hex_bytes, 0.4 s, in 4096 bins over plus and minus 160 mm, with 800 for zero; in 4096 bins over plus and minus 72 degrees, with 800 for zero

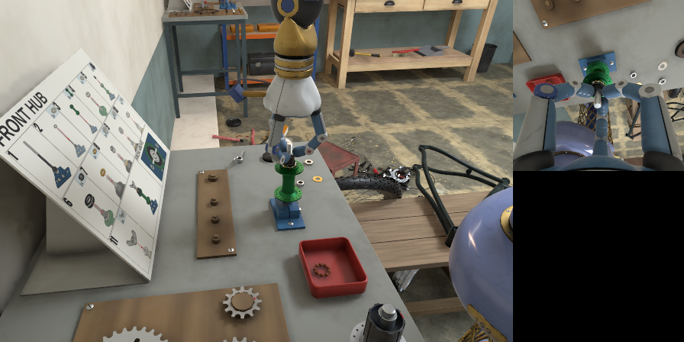R 55 324 567, -1 100 0, 57 0 82, 14, tips 0 -16 133, 13 7 132, -8 12 133. Base. Camera 451, -1 53 85, 100 1 0

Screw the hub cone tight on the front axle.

8027FE809800800800C7C80077E7FD85983B7FF77881B7FF800800800
